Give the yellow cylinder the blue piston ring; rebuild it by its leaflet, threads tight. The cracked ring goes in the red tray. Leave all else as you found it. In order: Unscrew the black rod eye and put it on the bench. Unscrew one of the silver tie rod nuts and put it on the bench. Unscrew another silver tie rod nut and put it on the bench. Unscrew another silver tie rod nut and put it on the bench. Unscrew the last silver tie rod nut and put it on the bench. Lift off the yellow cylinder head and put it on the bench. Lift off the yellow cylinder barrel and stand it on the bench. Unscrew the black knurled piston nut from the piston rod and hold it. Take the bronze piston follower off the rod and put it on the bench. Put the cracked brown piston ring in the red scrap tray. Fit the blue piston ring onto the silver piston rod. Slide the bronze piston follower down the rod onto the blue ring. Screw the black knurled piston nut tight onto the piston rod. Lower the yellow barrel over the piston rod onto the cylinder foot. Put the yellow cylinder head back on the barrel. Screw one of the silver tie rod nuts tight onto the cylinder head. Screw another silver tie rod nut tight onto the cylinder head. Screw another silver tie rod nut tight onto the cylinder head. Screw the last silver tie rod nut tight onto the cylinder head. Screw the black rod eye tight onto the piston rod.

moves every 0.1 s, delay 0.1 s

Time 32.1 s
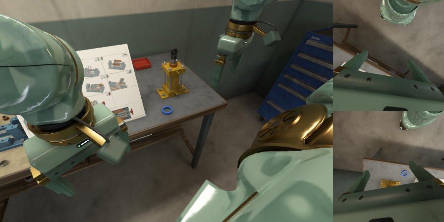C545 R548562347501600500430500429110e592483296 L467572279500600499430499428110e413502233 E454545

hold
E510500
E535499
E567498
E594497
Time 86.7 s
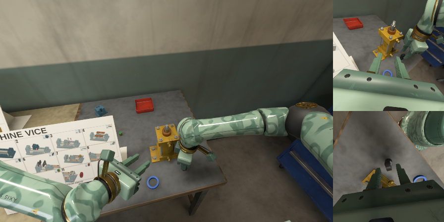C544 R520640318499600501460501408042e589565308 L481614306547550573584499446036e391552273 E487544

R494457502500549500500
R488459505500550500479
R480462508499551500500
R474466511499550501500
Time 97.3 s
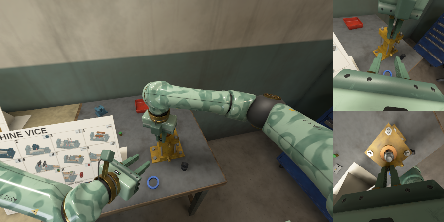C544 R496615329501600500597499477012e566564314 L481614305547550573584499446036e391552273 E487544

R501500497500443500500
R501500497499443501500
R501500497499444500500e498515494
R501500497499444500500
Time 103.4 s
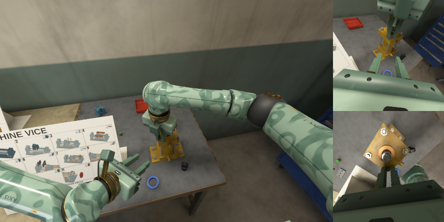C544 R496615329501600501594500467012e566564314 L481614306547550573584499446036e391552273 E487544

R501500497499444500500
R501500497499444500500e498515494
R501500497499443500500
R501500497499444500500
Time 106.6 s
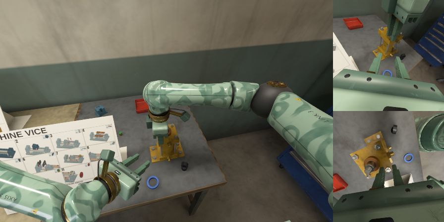C544 R496615329500600499484499401021e566555317 L481613306547550573584499446036e391552273 E487544

R500499500500556499500
R500499500500556500500
R500499500500556500500
R500499500500557500500
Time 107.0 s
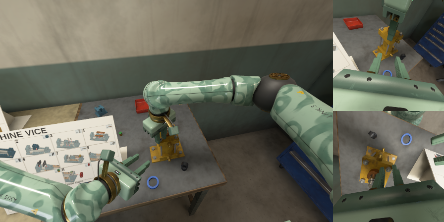C544 R496615329500600499421499439021e566550317 L481614306547550573584499446036e391552273 E487544

R500499499501557500500e499491501
R500499499501553500486
R500499500500532500500
R500499500500510500500
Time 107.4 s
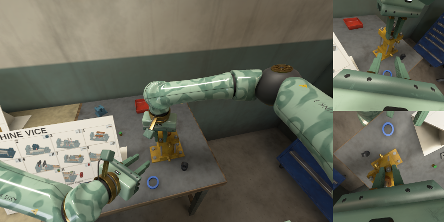C544 R496615329499600500403499525013e565545318 L481614306547550573584499446036e391552273 E487544

hold
R500499500500496500500
R500499500500476500500
R500499499500454501500
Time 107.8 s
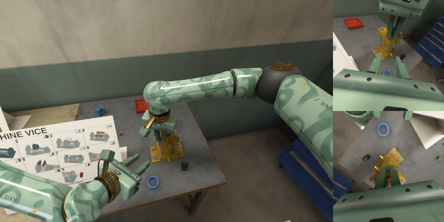C544 R496615329500600500404500527012e565545318 L481614306547550573584499446036e391552273 E487544

R500499499499445501500
R500499499499443500500
R500499499500444500500
R500500499500444500500
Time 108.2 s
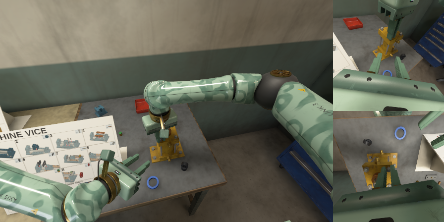C544 R496615329500600499413499451012e566550317 L481614306547550573584499446036e391552273 E487544

R500500499500444500500
R500500499500443501504
R500500498499444501500
R500500498500444500500e499515497
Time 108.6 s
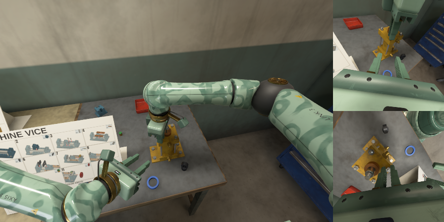C544 R496615329500600500482500402012e566555317 L481614306547550573584499446036e391552273 E487544

R500500498500443500500
R500500498499444500500
R500500497499443500500
R500500497499443501500
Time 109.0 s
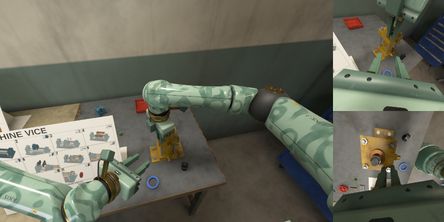C544 R496615329501600500563499422012e566560315 L481613306547550573584499446036e391552273 E487544

R500500497499444501500
R500500497499444500500
R501500497499443500500e498515494
R501500497499444501500
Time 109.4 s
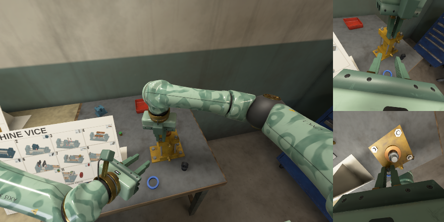C544 R496615329501600501600499499012e565565314 L481613306547550573584499446036e391552273 E487544

R501500497499444501500
R501500497500444500500
R501500497499444500500
R501500497499443500500e497515494
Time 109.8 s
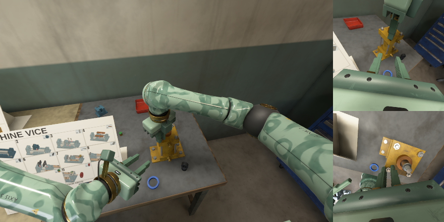C544 R496615329500600501566499575012e564571311 L481614306547550573584499446036e391552273 E487544

R501500497499443501500
R501501497499447501500
R501501497499467500500
hold
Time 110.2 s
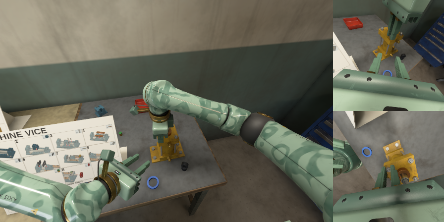C544 R495614329499600501485499599012e563576309 L481613305547550573584499446036e391552273 E487544

hold
hold
R502501497499500500510
R502501497499500500509
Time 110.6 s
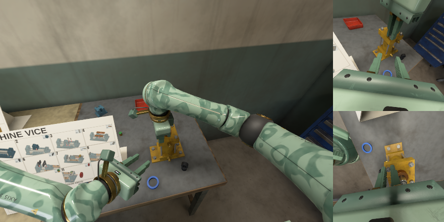C544 R495614329499600501477499597012e563577309 L481614306547550573584499446036e391552273 E487544

hold
hold
R500499500500514499500
R499499500500537499500
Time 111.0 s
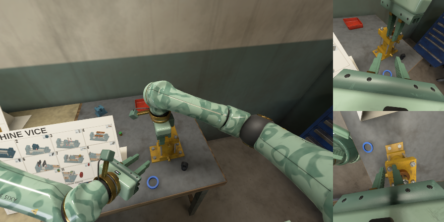C544 R496615329499600500480499598021e563577309 L481613306547550573584499446036e391552273 E487544

R500499500500551499500e502490505
R501499500501555500500
R500500500501557500500
R500499500500556499500
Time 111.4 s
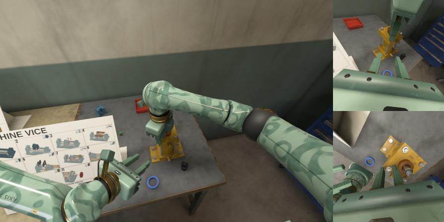C544 R496615329500600501554499584021e564573311 L481613306547550573584499446036e391552273 E487544

R500499500500557499500
R500499499500557500500e502490504
R500499499500557500500
R500499499500556500500
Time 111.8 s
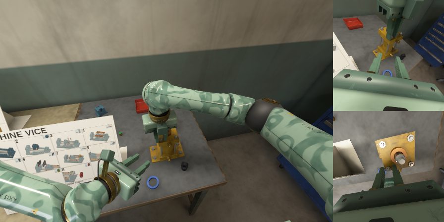C544 R496615329501600500599499513021e565567313 L481613306547550573584499446036e391552273 E487544

R500499500500557499500
R500500500500556499500
R500499500500556500500e501491502
R500499500500557500500
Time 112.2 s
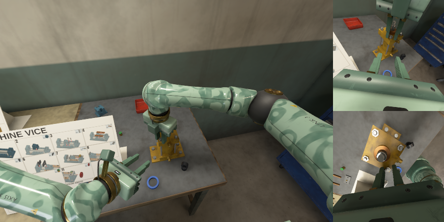C544 R496615329501600500573499432021e566561315 L481613306547550573584499446036e391552273 E487544

R500500499500556499500
R500499500501556499500
R500499500501556500500
R500499500500556500500
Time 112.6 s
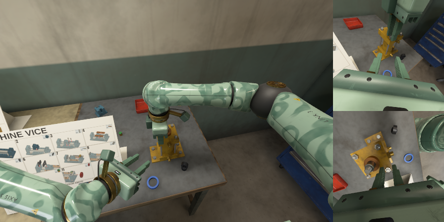C544 R496615329501600500495500400021e566556316 L481614306547550573584499446036e391552273 E487544

R500499500500556500500
R500499500500556500500
R500499499500556500500e500492501
R500499499500556500500
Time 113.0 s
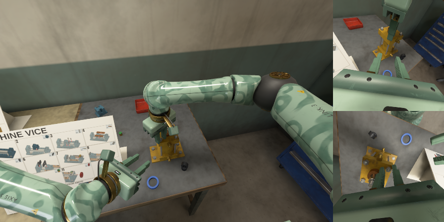C544 R496615329500600500414500448021e566550317 L481614306547550573584499446036e391552273 E487544

R500500500500556500500
R500499500500557500500
R500499500500543500486
R500499499500519500500
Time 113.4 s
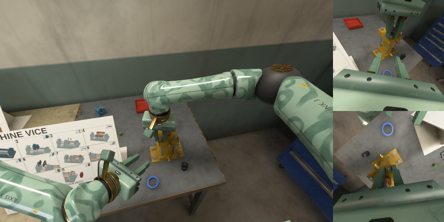C544 R496615329499600500403500525013e565545318 L481614306547550573584499446036e391552273 E487544

hold
hold
R500499499500487500500
R500499499500464500500
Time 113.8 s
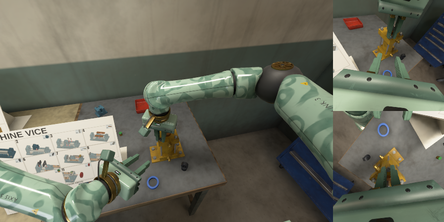C544 R496615329500600500402500520012e565545318 L481614306547550573584499446036e391552273 E487544

R500499499500449501500
R500499499500444501500
R500500499500444500500
R500500499500443500500
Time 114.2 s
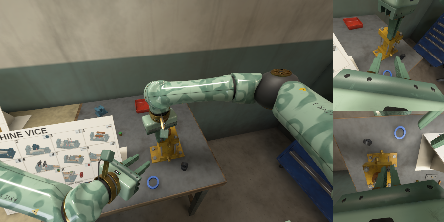C544 R496615329499600500413499451012e566549317 L481614306547550573584499446036e391552273 E487544

R500500499499444500500
R500500498499443500500e500515498
R500500498500444500500
R500500498500444501500
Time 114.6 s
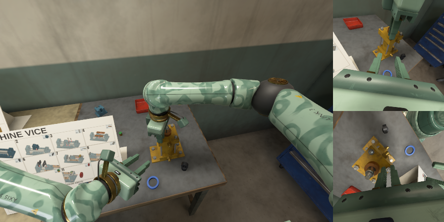C544 R496614329500600499482500402012e566554317 L481614305547550573584499446036e391552273 E487544

R500500498499444501500
R500500498499443500500
R500500498500443500500
R500500498500444500500e499514496
